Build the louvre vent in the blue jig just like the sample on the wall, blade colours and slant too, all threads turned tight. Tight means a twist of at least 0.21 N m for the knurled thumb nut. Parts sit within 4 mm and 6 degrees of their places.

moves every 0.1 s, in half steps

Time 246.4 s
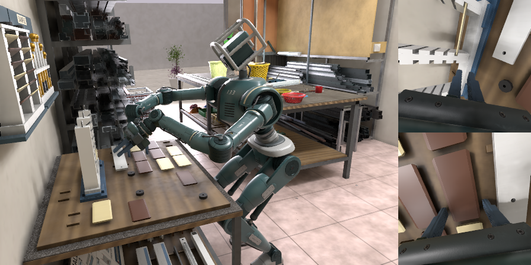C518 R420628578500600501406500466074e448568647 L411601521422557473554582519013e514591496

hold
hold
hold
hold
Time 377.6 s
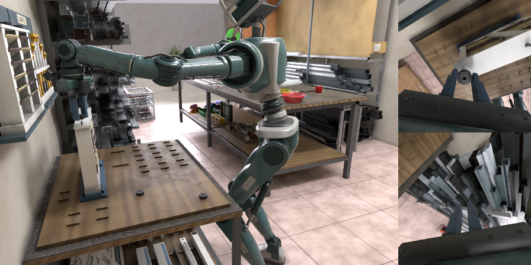C518 R442546649420558514443418510013e533510701 L399555483500600500532499595029e471520485

L500510500
L500512500
L500510500
L500506500
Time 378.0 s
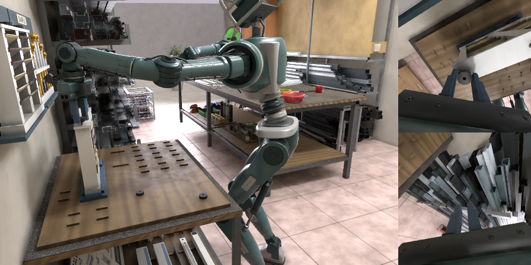C518 R442546649420558514443418510013e533510701 L399557483500600500532500595029e472521484

hold
hold
L500506500
L500512500500506500500
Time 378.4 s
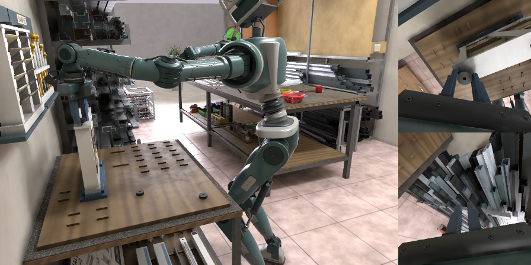C518 R442546649420558514443418510013e533510701 L399558483500600500532500595029e472521484

L500510500500536500500
L500504500500570500500
L500502500502596500500
L500502500502610500500
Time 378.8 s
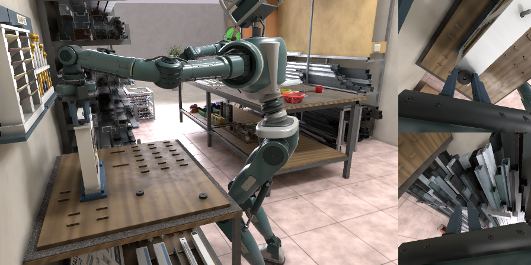C518 R442546649420558514443418510013e533510701 L399559483500600500576500566029e472521484

L500502500500616500500
L500502500500616500500
L500502500500616498500
L500502500500618498500
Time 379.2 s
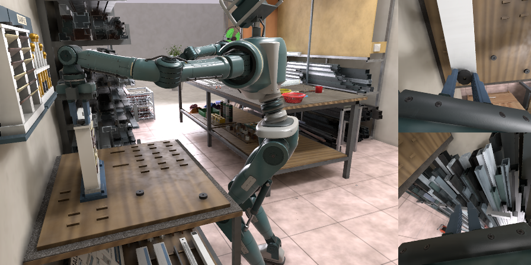C518 R442546649420558514443418510013e533510701 L399559483500600500599500488029e472521484

L500502500500618498500
L500502500502616500500
L500502500502616500500
L500502500500618500500
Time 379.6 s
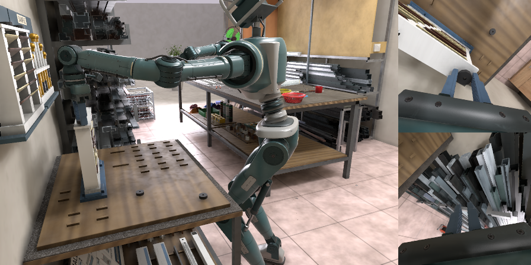C518 R442546649420558514443418510013e533510701 L399559483500600500558500419029e472521484

L498502500500618500500
L498500500502618500500
L498500500502616500500
L500500500500616500500
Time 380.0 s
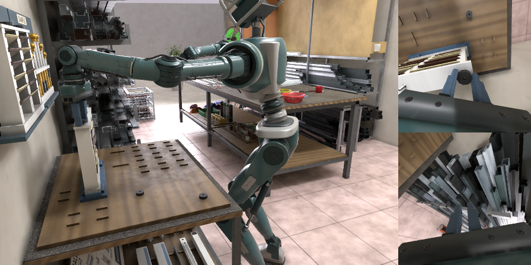C518 R442546649420558514443418510013e533510701 L399559483500600500479500402029e472520484

L500500500500618500500
L500500500502618500500
L500500500502616500500
L500500500502616500500
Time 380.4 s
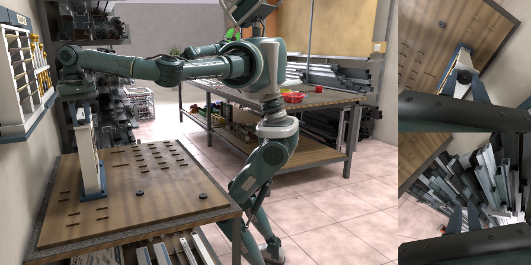C518 R442546649420558514443418510013e533510701 L399559483500600500413500450029e473520483

L500500500500616498500
L500500500500618498500
L500500500502618500500
L500500500502618498500
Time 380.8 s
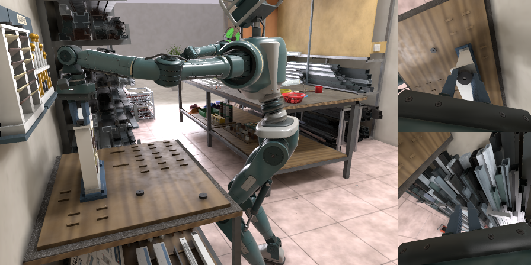C518 R442546649420558514443418510013e533510701 L399559483500600501405500531029e472520483

L500500500500616498500
L500500502500616500500
L500500500500606500500
L500500500500590500500
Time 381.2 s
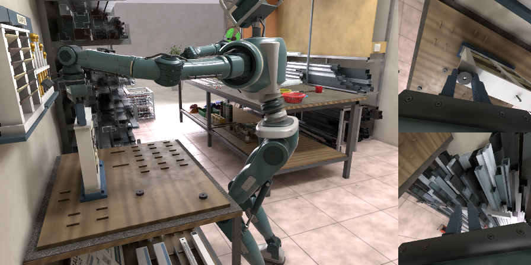C518 R442546649420558514443418510013e533510701 L399559483500600500454500589029e472520484

L500500500500556500500
L500500500500524500500
hold
hold
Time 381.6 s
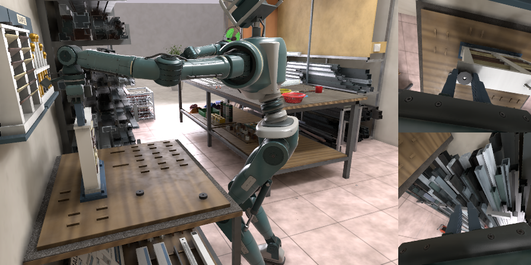C518 R442546649420558514443418510013e533510701 L399559483500600500470500596029e472519484

L500500500500500500510
hold
L500502500
hold
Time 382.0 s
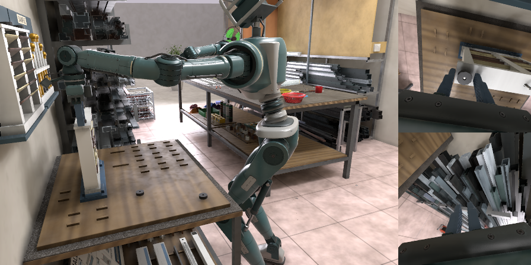C518 R442546649420558514443418510013e533510701 L399560483500600500470500596039e472519484

L500500500500492500500
L500500500500460500500e504494499
L500500500500422500500
L500500500500398500500
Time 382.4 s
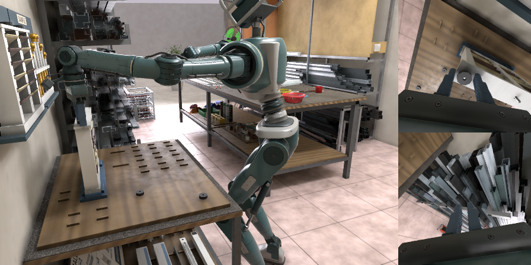C518 R442546649420558514443418510013e533510701 L399560483500600501438500578039e473519483

L500500500500388500500
L500500500498384500500
L500500500498384500500
L500500500500384500500
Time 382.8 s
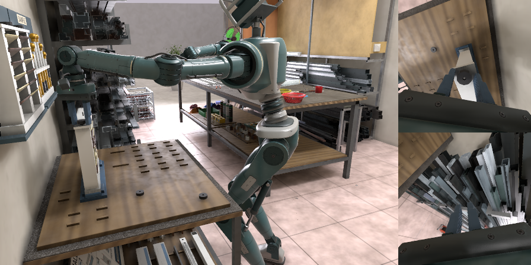C518 R442546649420558514443418510013e533510701 L399560483500600500400500508039e472519484

L500500500500382502500
L500500500498384500500
L500500500498384500500
L500500500500382500500
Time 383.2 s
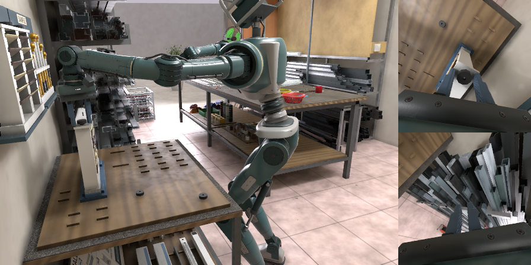C518 R442546649420558514443418510013e533510701 L399560483500600500427500431039e472520484

L500500500500382500500
L500500500500384500500
L500500502498384500500
L500500500498384500500
